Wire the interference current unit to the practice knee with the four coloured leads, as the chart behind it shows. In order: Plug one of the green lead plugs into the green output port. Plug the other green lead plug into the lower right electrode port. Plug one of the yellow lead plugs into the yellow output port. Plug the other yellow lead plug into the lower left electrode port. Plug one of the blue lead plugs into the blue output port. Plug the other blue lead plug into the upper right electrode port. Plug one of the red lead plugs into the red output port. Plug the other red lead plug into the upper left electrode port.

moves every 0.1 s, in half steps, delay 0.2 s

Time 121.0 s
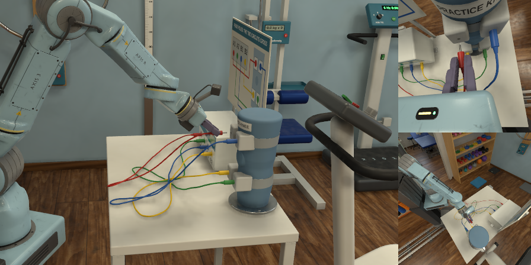C521 R518617560576564514519500402011e430534511

R512504502
R512500502
R510500503
R510500503
R512500502
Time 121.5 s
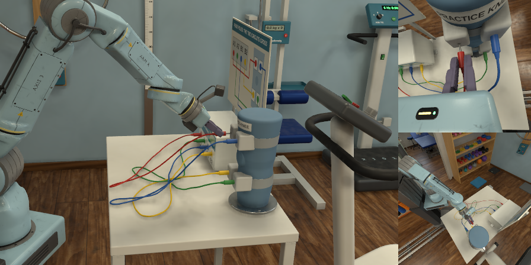C521 R520617560576564514518500402011e432535511

R512500502e512506494
R513500503
R517500504
R517500504500500500500
R520500503
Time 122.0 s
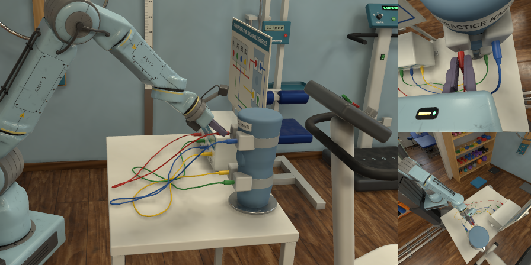C521 R523617561575564514519500402011e435536511

R522502505
R520502503
R512502502
R506500502
R500500500
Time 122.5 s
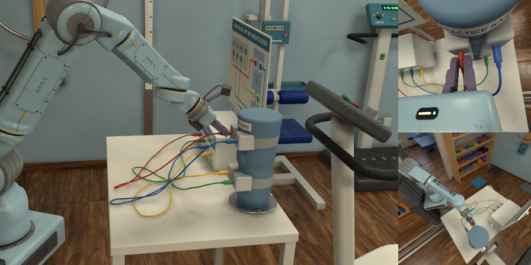C521 R524617561575565514519500402011e436537511

hold
R498500499
hold
hold
R498500499500500500510
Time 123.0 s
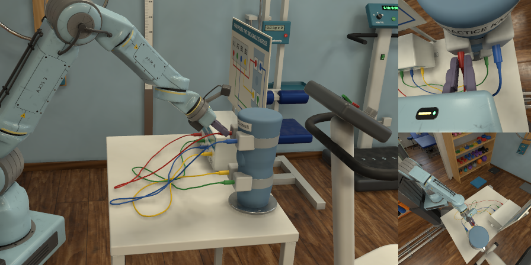C521 R524617561575564514519500402011e435536511

R498500499500500500506
hold
R499500502
R499500502500500500515
R496498499
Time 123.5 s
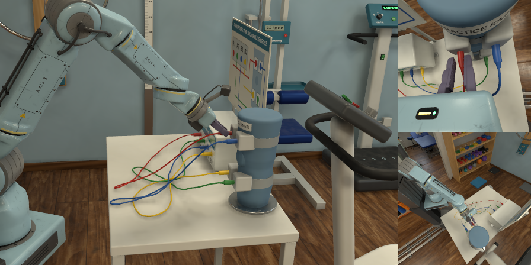C521 R524617561575564514519500402017e435536511

R491492495500500500532
R478482492
R463472488
R444468486
R433468485
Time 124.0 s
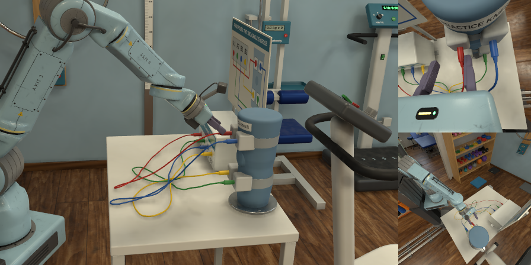C521 R520615560575564515519500402050e432534510

R427472485
R432478486
R449484490
R467490494
hold
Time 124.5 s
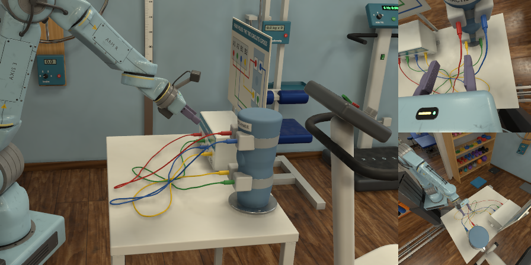C521 R502607556576564515519500402050e412526511

R496500499
hold
hold
hold
hold
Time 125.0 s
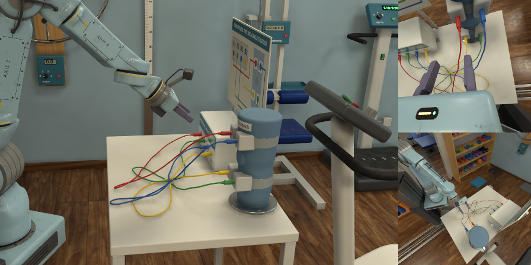C521 R499606555576564515519500402050e406525511

hold
hold
hold
hold
hold
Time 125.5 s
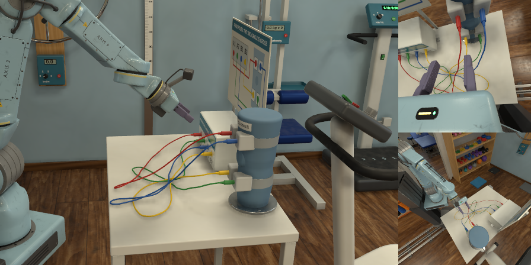C521 R499606555575564514519500402050e406525511

done
